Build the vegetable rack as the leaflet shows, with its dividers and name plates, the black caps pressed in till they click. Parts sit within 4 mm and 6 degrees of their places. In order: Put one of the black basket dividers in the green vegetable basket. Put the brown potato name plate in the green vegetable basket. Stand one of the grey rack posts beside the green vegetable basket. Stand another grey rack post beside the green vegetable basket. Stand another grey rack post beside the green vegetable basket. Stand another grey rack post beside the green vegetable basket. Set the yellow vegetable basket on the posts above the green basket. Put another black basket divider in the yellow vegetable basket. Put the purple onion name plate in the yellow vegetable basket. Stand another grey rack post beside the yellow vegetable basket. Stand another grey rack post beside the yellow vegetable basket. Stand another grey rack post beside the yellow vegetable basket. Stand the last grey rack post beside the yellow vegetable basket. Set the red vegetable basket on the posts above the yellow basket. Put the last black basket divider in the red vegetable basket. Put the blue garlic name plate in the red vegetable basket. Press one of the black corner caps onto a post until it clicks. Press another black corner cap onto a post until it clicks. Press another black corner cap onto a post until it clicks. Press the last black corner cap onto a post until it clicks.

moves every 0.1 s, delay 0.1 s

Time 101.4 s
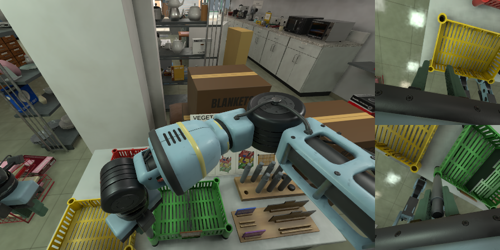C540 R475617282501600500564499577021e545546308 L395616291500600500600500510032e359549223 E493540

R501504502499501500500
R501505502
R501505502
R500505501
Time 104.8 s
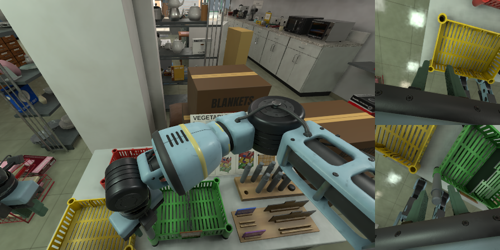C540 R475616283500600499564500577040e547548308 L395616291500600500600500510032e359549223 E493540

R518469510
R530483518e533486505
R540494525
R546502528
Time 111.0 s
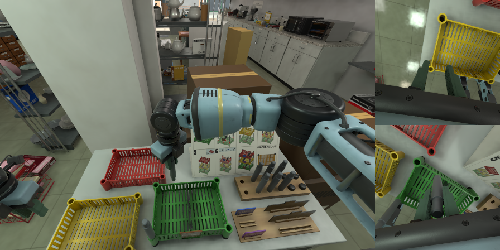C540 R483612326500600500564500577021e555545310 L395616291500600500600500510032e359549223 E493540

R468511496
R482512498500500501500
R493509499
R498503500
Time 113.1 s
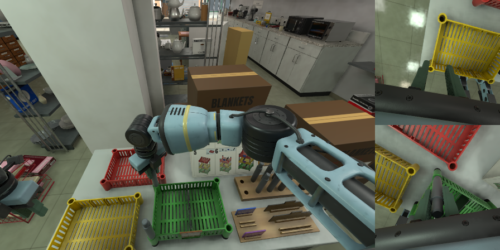C540 R471624325500600501564500577021e545553308 L395616291500600500600500510032e359549223 E493540

R500505501
R500505501e498499499
R500503500
hold
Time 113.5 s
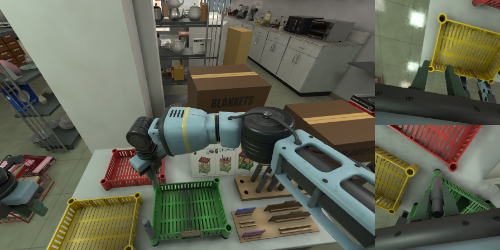C540 R471626325500600500564500577021e544554308 L395616291500600500600500510032e359549223 E493540

hold
hold
R500500500
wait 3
R500500500500500500519
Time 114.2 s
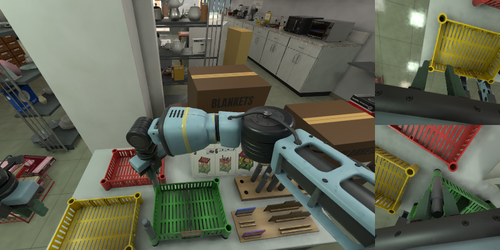C540 R471626325500600501564500577021e544554308 L395616291500600500600500510032e359549223 E493540

hold
hold
hold
hold
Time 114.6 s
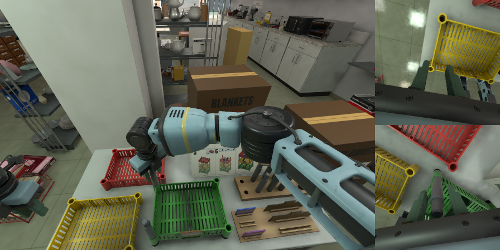C540 R471626325500600501564500577040e544554308 L395616291500600500600500510032e359549223 E493540

R500493500
R500483500
R500470500
R501459500
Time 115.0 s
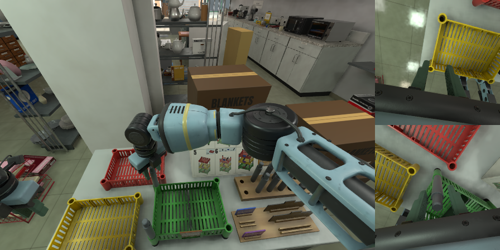C540 R471621325500600501564500577040e545552308 L395616291500600500600500510032e359549223 E493540

R509459500e512475503
R522469499
R538484500
R549496500
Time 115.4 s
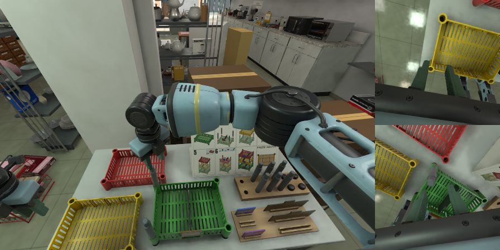C540 R477606325500600501564499577040e551543310 L395616292500600500600500510032e359549224 E493540

R555502501499499500500e554497503
R556505500
R556506500
R556507500
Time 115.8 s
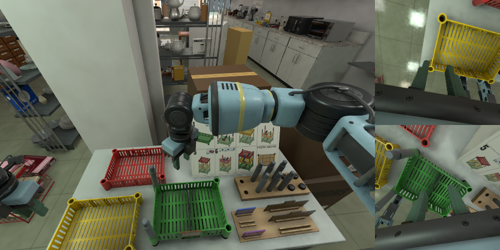C540 R504607325499600500563500577040e579542310 L395616291500600500600500510032e359549223 E493540

R556507500e551500488
R556507500e550499484
R556506500e548501481
R556507500e547502478
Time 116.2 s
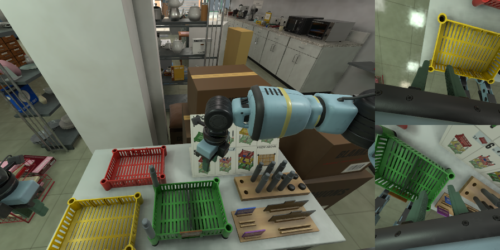C540 R525610326499600500563500577040e596542306 L395616292500600500600500510032e359549223 E493540

R556508500e545503475
R556507500e542502473
R557507500
R556507500
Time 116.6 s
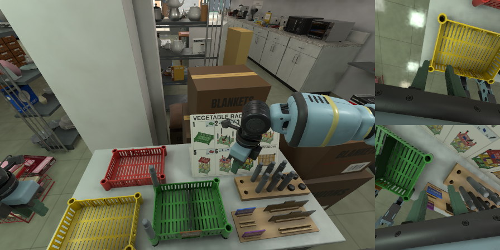C540 R549613325499600500563501577040e616543295 L395616291500600500600500510032e359549223 E493540

R555508500
R553511499500499499500
R543514500
R528516500e511502485
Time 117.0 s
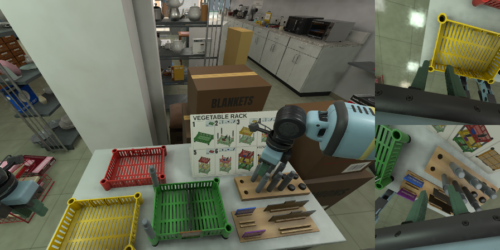C540 R572617325500600500563500578040e631545281 L395616291500600500600500510032e359549223 E493540

R514513500
R505506501
hold
hold
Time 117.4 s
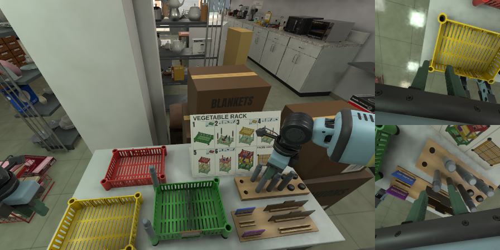C540 R578622326500600500563500578040e634547277 L395617292500600500600500510032e359549224 E493540

hold
hold
R499509501
R499519501500501500500
R500529500
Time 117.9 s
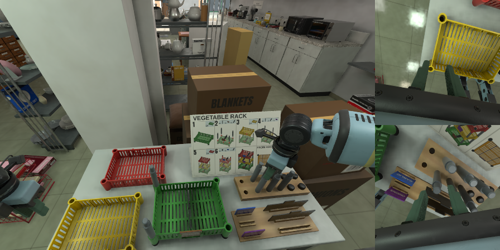C540 R577624326500600500563500578040e634547277 L395616292500600500600500510032e359549224 E493540

R501533501
R500530500
R500522500
R500511500
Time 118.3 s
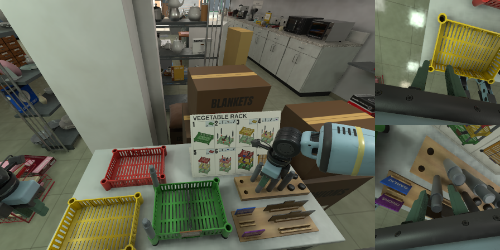C540 R577637326500600499563500577040e632552279 L395616292500600500600500510032e359549224 E493540

hold
R500500500
hold
R500500500500500500460
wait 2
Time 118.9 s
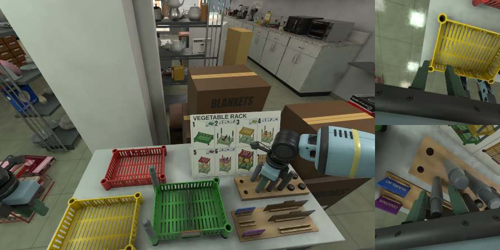C540 R577638326500600500563500577039e631553280 L395616292500600500600500510032e359549224 E493540

hold
R500498500
R500489500
R499478499
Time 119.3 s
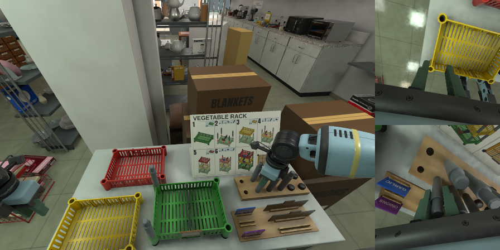C540 R577638326500600500563500577021e632553279 L395616292500600500600500510032e359549224 E493540

R494469494500503500500e505486496
R487464488500508500500
R478469480500513500500
R471478474500516500500
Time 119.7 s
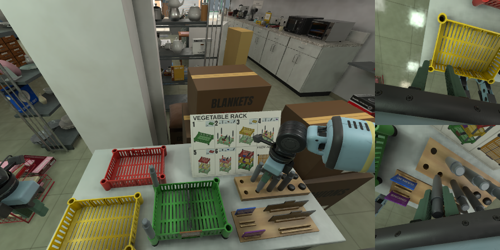C540 R575626323500600500567500574021e633548278 L395616291500600500600500510032e359549223 E493540

R467486471499518500500
R467489471499518500500
R467490471500518500500
R467491471500519500500e485496517
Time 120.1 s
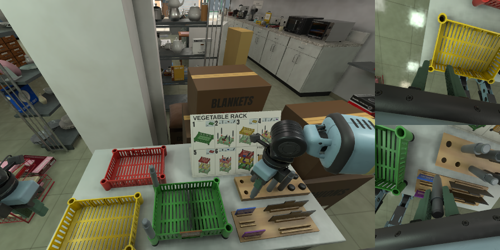C540 R562618311500600500584500555021e631547281 L395616291500600500600500510032e359549223 E493540

R467492470500519500500e483497519
R467493471500519500500e479499521
R467497471499518501500e476501522
R470499473499517501500
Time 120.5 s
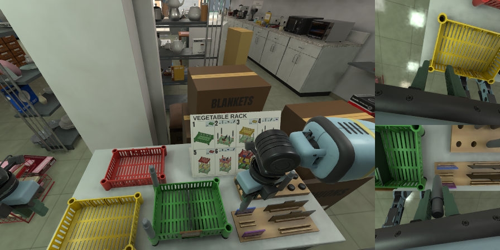C540 R548615298501600501596499530021e623546289 L395616292500600500600500510032e359549223 E493540

R478505480500513500500
R485510487500509500500
R493508494
R498503498
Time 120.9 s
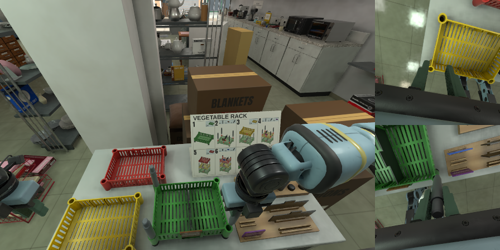C540 R538616289500600500599500510021e614548296 L395616292500600500600500510032e359549223 E493540

hold
hold
hold
R500502499
R500504498
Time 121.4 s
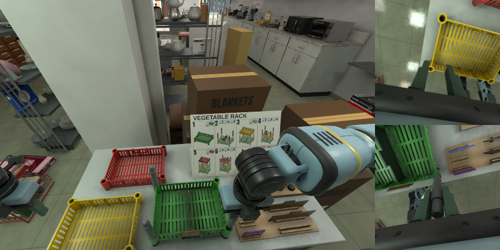C540 R537617289500600500600500509021e613549297 L395616291500600500600500510032e359549223 E493540

R500505497
R500504498
R500504499
R499505500
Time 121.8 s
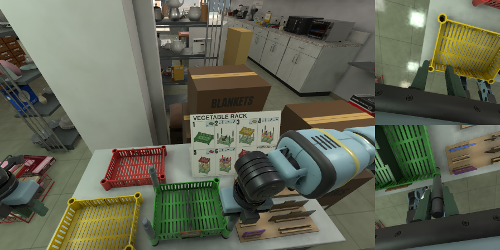C540 R537619288500600500600500510021e613550297 L395616291500600500600500510032e359549223 E493540

R499506501
R500505500
R501505500
R501505500500501500500
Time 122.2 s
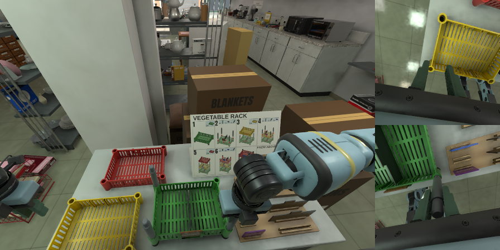C540 R537621288500600500600500510021e612552297 L395616291500600500600500510032e359549223 E493540

R500506500
R500506500
R500505500
R500505500
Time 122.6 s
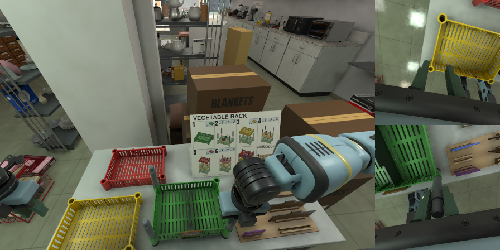C540 R537624288500600500600500509021e612553297 L395616291500600500600500510032e359549223 E493540

R501506500
R501506500
R500504500
hold
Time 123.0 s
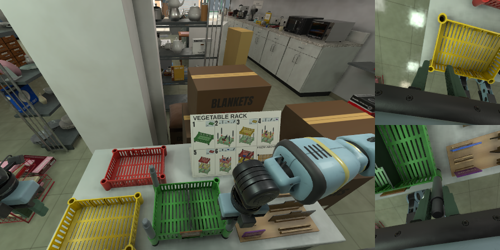C540 R537626288499600500600501509021e613554297 L395616292500600500600500510032e359549223 E493540

R500500500
hold
hold
hold
hold
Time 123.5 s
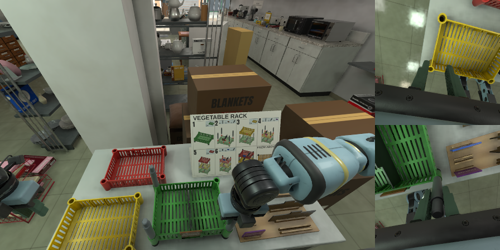C540 R537626288500600500600500509021e612554297 L395616291500600500600500510032e359549223 E493540

hold
R501500500500500500519
hold
hold
hold
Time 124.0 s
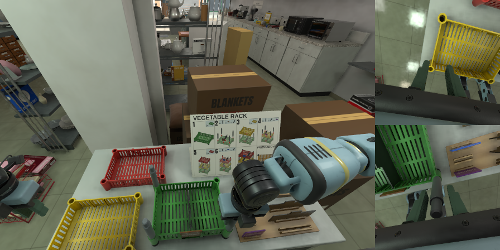C540 R537626288500600500600500509040e612554297 L395616291500600500600500510032e359549223 E493540

hold
R500492500
R500481500
R500468500
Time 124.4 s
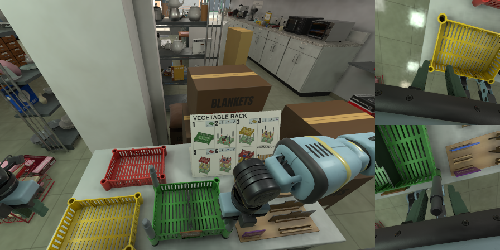C540 R537623288500600500600500509040e613554297 L395616291500600500600500510032e359549223 E493540

R499459500
R505462506500496500500
R512472515499492500500
R521486526499488500500e520489484
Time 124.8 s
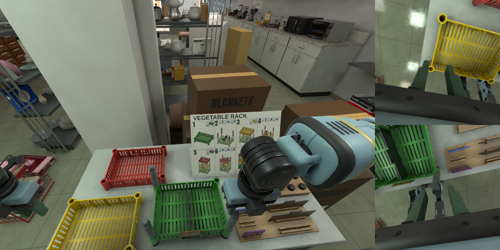C540 R539608290500600500599500513040e615546296 L395616292500600500600500510032e359549223 E493540

R528498535500484500500e524495480
R532506539500482500500e522501480
R533509540500481500500e519503482
R532510540500481500500
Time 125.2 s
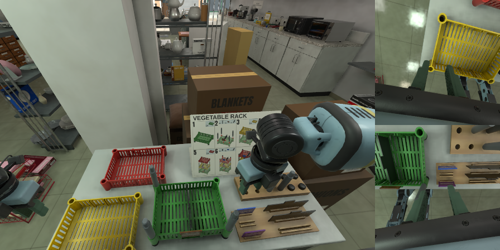C540 R552608307499600499592501539040e626544286 L395616291500600500600500510032e359549223 E493540

R532510540501481500500
R532511540501481500500
R532511540501481500500
R531512539501481499500
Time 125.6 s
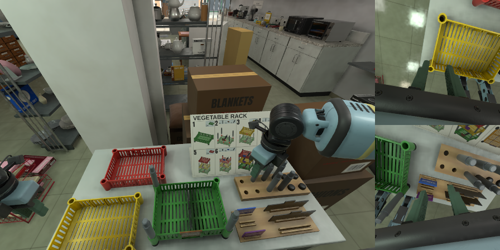C540 R564612322499600499580501560040e629545283 L395616291500600500600500510032e359549223 E493540

R530515538501482499500
R523517530501486500500e497503503
R515518519500491500500
R507512509
